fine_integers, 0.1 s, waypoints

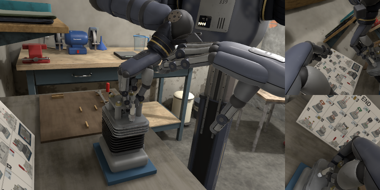R 528 9 1069, 6 -1 -100, 90 -43 6, 0, tips 12 37 124, 16 55 125, 7 45 63, -10 43 56, -22 41 51. L 594 196 1166, 3 -65 -76, -4 76 -65, 96, tips 15 12 123, 21 -106 124, 4 -107 125, -13 -107 121, -28 -103 103. Base. Camera 895 335 1286, -72 -58 -36, -65 76 7
52813,903,106911,26182,16556,644,0,1199,3689,12371,1621,5541,12473,652,4489,6291,-1004,4338,5553,-2171,4140,5074,59360,19619,116570,-691,29326,-10745,9600,1529,1243,12293,2128,-10584,12418,438,-10659,12496,-1264,-10689,12148,-2785,-10299,10301,0,0,0

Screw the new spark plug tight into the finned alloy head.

52783,915,106910,28531,11853,380,81,1282,3552,12380,1534,5733,12473,645,4487,6350,-1018,4369,5527,-2129,4138,5077,59379,19570,116575,-727,29357,-10708,9600,1575,1163,12349,2129,-10597,12427,391,-10605,12541,-1261,-10687,12151,-2807,-10467,10251,-12,-1,4
